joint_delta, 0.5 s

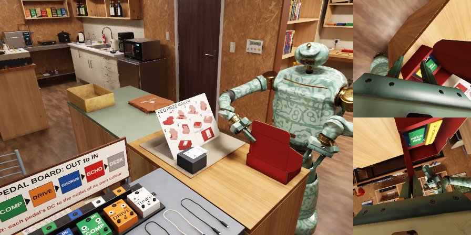R joints 80 27 -71 77 142 -70 141, 551 13 179, -11 87 -48, -99 -8 7, 7. L joints 64 67 -55 127 102 -95 120, 451 256 122, 28 -21 -93, 53 -78 34, 45. Torso joints 288. Base. Camera 1517 671 814, -54 -74 -42, -80 60 -2

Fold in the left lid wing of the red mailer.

R497499495501493507505497 L464561544339725633491500 B500500500
